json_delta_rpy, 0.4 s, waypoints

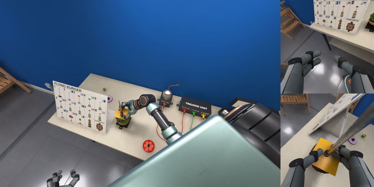R 510 -122 1008, 43 56 -71, 90 -36 25, 21, tips 0 -20 145, 12 17 146, -12 20 147. L 320 240 1046, 73 0 -69, -26 -93 -27, 32, tips 0 25 146, 12 -24 147, -12 -24 147. Base. Head -30 52. Camera 116 -37 1700, 53 -31 -79, -50 -87 0

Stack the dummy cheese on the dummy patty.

{"right": {"position": {"x": 1.0, "y": -1.4, "z": 1.3}, "rotation": {"roll": -0.1, "pitch": 0.0, "yaw": 0.0}, "grip": 0.29, "thumb": {"thumb_x": 0.0, "thumb_y": -10.3, "thumb_z": 2.1}, "index": {"index_x": 0.0, "index_y": 7.0, "index_z": 1.0}, "middle": {"middle_x": 0.0, "middle_y": 5.0, "middle_z": 0.0}}, "left": {"position": {"x": 0.3, "y": -0.1, "z": -0.1}, "thumb": {"thumb_x": 0.0, "thumb_y": 0.2, "thumb_z": 0.1}, "index": {"index_x": 0.0, "index_y": -0.5, "index_z": 0.0}, "middle": {"middle_x": 0.0, "middle_y": -0.5, "middle_z": 0.0}}, "base": {"forward": 0.1, "left": 0.0, "turn_left": 0.0}}
